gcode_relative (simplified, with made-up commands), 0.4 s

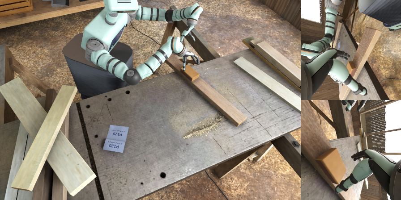R 711 -50 107, 40 -29 -87, 53 84 -3, 81, tips 13 -12 103, 17 91 103, 4 92 104. L 639 121 124, 41 -24 -88, 51 86 0, 81, tips 12 16 101, 18 -94 101, 3 -94 103. Camera 828 -969 1002, -22 54 -81, 92 39 0

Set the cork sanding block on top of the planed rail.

T1 G91 G1 X-33.9 Y-59.6 Z35.7
